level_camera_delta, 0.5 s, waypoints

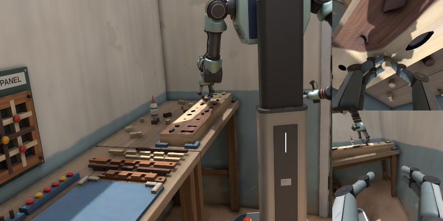R 697 459 1935, -72 21 66, 67 0 74, 58, tips 0 -38 146, 12 37 147, -12 37 147. L 208 451 2109, -3 99 17, -90 4 -42, 13, tips 0 16 145, 12 -15 146, -12 -13 147. Base. Camera 534, -2 23 97, 100 9 0

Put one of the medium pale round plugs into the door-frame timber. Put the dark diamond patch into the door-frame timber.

R500500500500500500499t500500500i500501501m500500500 L498508502486500494487t500495499i500504499m500504499
